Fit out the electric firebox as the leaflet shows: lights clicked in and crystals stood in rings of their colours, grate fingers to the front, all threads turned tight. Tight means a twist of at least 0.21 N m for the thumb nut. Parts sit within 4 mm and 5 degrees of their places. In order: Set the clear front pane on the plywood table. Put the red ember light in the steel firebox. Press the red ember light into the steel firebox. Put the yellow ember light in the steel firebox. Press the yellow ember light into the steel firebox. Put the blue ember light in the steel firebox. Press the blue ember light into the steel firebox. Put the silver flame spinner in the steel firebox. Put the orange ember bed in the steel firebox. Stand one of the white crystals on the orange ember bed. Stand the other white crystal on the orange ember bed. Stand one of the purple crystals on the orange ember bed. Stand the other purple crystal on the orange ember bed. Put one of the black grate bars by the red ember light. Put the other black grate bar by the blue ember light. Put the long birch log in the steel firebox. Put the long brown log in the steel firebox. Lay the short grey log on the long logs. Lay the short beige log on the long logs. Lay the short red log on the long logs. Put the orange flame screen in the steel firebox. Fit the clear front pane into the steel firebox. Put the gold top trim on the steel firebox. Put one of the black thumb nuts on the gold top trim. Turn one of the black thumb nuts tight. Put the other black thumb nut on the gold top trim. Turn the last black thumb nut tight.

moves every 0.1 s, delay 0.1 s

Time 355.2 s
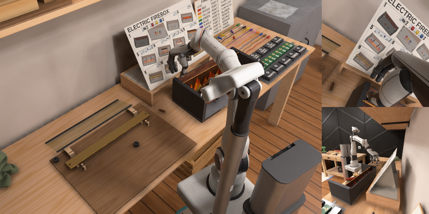C543 R519748579500600500438500578037t521537676i534595678m509596678r486557594l470555585e568669457

R456507474
R455507473500499501500
R456507473
R457507473500499501500
R456507473
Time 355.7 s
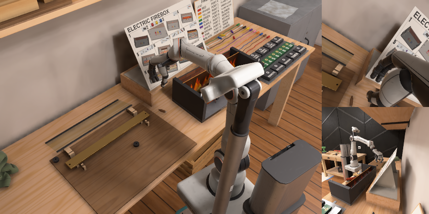C543 R494752565501600500437501577037t521537676i534595678m509596678r486557594l470555585e567668453

R456507473502499503500
R457508473503498504500
R457507472504498505500
R458507473506499506500
R461507474507499507500
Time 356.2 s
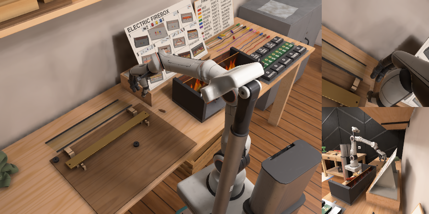C543 R470757550497600504435495576037t521537676i534595678m509596678r486557594l470555585e564669452

R464507475507499507500
R470506479507499507500
R478504484506499506500
R484503488505499506500
R485503489504499506500
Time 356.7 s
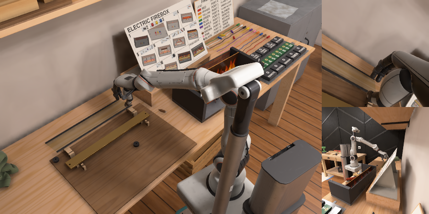C543 R451760538486598517435478573037t521537676i534595678m509596678r486557594l470555585e563668450

R484504488504499505500
R486503489504500504500
R487503490504500505500
R488503491505499505500
R488504491505499504500
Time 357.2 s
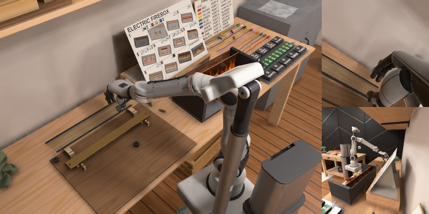C543 R441762533477594525437467570037t521537676i534595678m509596678r486557594l470555585e561669450

R487503491504500505500
R486503490504500505500
R484507488506499506500
R480510486507499507500
R478511485508499507500
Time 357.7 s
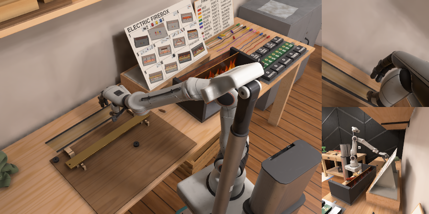C543 R433765527469589533439455565037t521537676i534595678m509596678r486557594l470555585e557669451

R477518484508499508500
R477526484508499508500
R482531487506499506500
R491529493503499504500
R498520498
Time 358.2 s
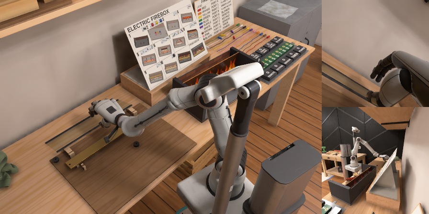C543 R420776520458580544445439557037t521537676i534595678m509596678r486557594l470555585e541674453

hold
hold
hold
hold
hold
R502499502
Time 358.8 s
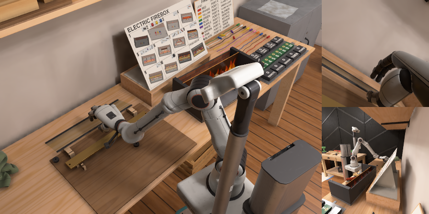C543 R419781519457578544446438557037t521537676i534595678m509596678r486557594l470555585e536676455

hold
hold
hold
R500504501
R499509502
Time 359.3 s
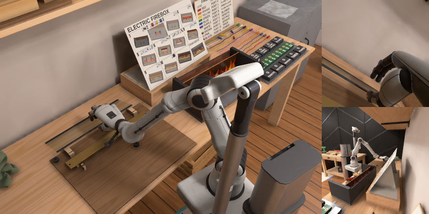C543 R420781520457579544446438557037t521537676i534595678m509596678r486557594l470555585e536676455

R499511503
R499509503
R498508504501500501500
R496508505
R495506506
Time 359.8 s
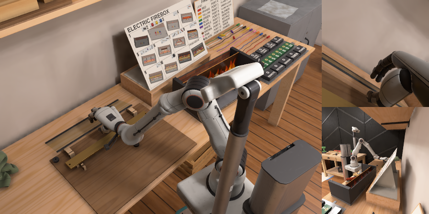C543 R418786521456578545446438556037t521537676i534595678m509596678r486557594l470555585e532678457

R495504507
R495502507500500500500
R495500506
R495499505
R496498504
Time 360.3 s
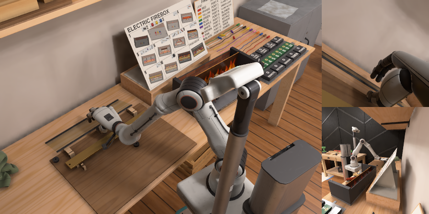C543 R415789525457578545446438556037t521537676i534595678m509596678r486557594l470555585e527681459

hold
R501498500
R501496500
R500494501t501500501
R500492501
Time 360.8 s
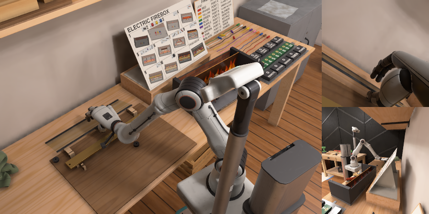C543 R413788526457578545446438556038t521537676i534595678m509596678r486557594l470555585e527681459

R500491501
R500490501t500503500
R499490502
R499489502
R499490502
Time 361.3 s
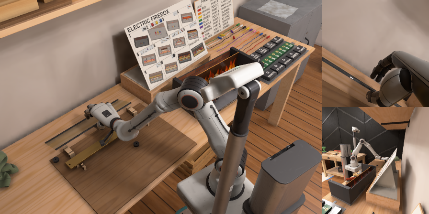C543 R412784527456578545446437556038t521537677i534595678m509596678r486557594l470555585e529680459

R500493501t500502499
hold
hold
R501496500
R500493501499500500500
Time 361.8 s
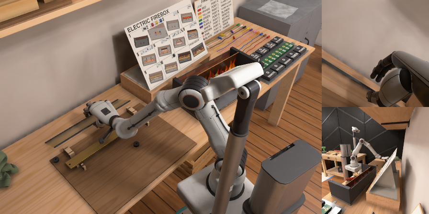C543 R412782528457578545446438556037t521537677i534595678m509596678r486557594l470555585e530680459

R499491502
R499491503t501502499
R498491503500499499500
R498490504499500499500t500503499
R497490505497500498500
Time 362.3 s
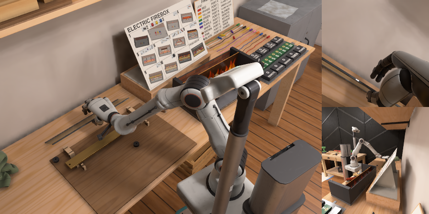C543 R410778529457579544445439556037t522537676i534595678m509596678r486557594l470555585e531679459

R495489506496500496500
R494489507495500495500t500502500
R494489507495500495500
R494489507495500495500
R494489507495500495500t500502500
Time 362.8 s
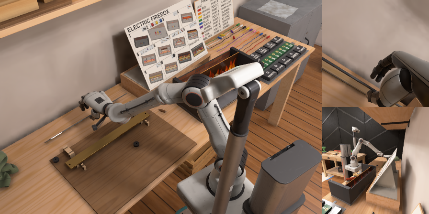C543 R407774533464586537440449562037t521538676i534595678m509596678r486557594l470555585e533678459

R494490508495500495500
R493491508495500495500
R493492508495500496500t500501500
R494493506495500496500
R495493506496500497500
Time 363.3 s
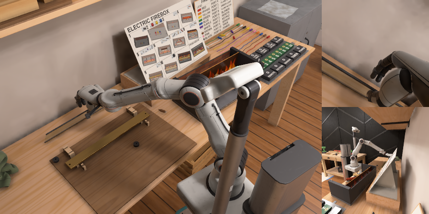C543 R403771537473592528436461566036t521538677i534595678m509596678r486557594l470555585e531680462

R495495505497500497500
R496496504497500497500
R497496503498500498500
hold
hold
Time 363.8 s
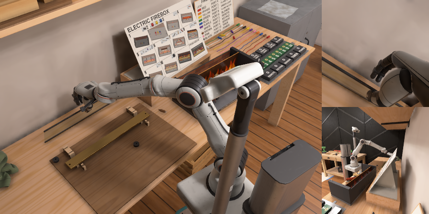C543 R400769539478595523434468568036t521538677i534595678m509596678r486557594l470555585e528682464

Rt500501500
Rt500500501
Rt500500501
Rt500501500
Rt500501499
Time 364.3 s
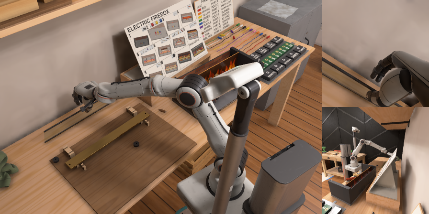C543 R401769539478595523434468568037t521537677i534595678m509596678r486557594l470555585e528682464

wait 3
Ri500498500m500497500
Ri500496500m500495500
Rm500495500
Ri500496500m500495500
Ri500496500m500495500
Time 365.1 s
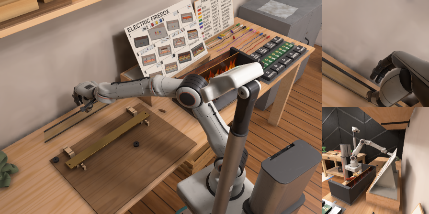C543 R401769539478595523434468568033t521537677i534592678m509591678r486557594l470555585e528682464

Ri500496500m500495500
Ri500496500m500495500
Ri500496500m500495500
Ri500496500m500495500
Ri500496500m500495500
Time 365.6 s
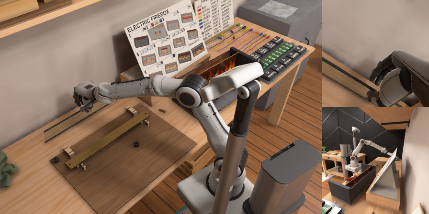C543 R401769539478595523434468568026t521537677i534586678m509583678r486557594l470555585e528682464

Ri500496500m500495500
Ri500496500m500495500
Ri500495500m500495500
Ri500495500m500496500
Ri500495500
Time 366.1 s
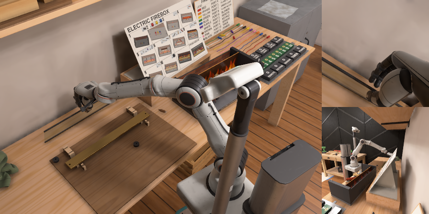C543 R401769539478595523434468568019t521537677i534579678m509575678r486557594l470555585e528682464

Ri500495500
Rt501511498i499497499m499496498r500500498l500501499
Rt502524494i498493496m499491495r500500496l500501497
Rt503535489i497488494m498486492r500500496l501500496
Rt503531488i497488494m499487492r500500496l501501496
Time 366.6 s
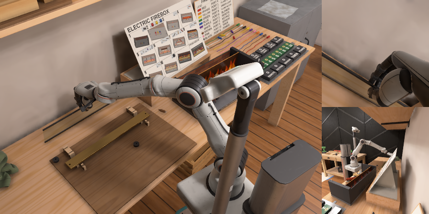C543 R401769539478595523434468568000t522549674i532571676m509570676r486557591l470556583e528682464

Rt503529489i497489495m499484491r500500496l501501496
Ri497488495r500500496l501501496
Rt503529489m498483491r500501496
Rr500501496l500501497
Rr499501496l500501497
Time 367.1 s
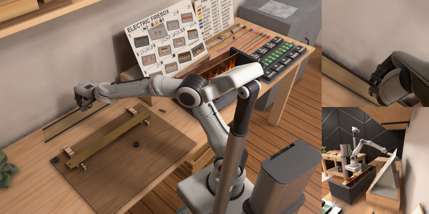C543 R400769539478595523434468568000t521550675i532570676m507570676r486557585l470557577e528682464

hold
Rr499501497l500501497
hold
hold
R501493499r500502499l500501499
R502487499
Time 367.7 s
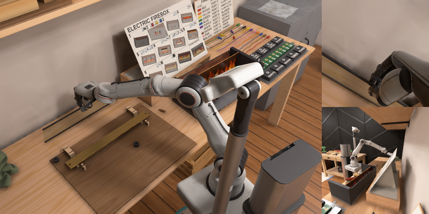C543 R401769539478595523434468568000t521550675i532570676m507570676r486558580l469559573e528682464

R503481499
R506477498499500500500i497486494r500502499
R515469493
R525464489
R535466484499500499500
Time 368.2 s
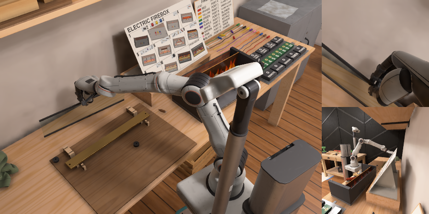C543 R405757537478595522434468568000t522551675i532571677m507568676r486561579l469560572e533679462

R543473482
R546479480
R548482480498501498500
R549484482
R550484485498501497500t501528489
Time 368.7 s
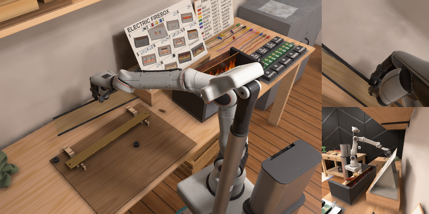C543 R428745527478595521434470569000t522551675i532571677m507568676r486561579l469560572e555670452

R551481488497501497500
R550479491497500497500
R549478497497500497500
R548476503497501496500
R545474511497501496500
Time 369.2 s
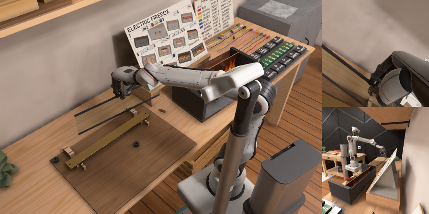C543 R455735523482597518434474571000t522551675i532571677m507568676r486561579l469560572e579668440

R542473518497501496500
R536473527497501497500
R528473535498501497500
R519474544498501497500
R511478547498501497500
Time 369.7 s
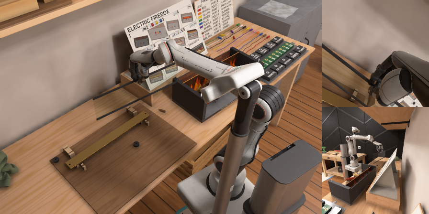C543 R474721536486598514434480572000t522551675i532571677m507568676r486561579l469560572e583669434

R507487543498501497500
R505496533
R503499517
hold
hold
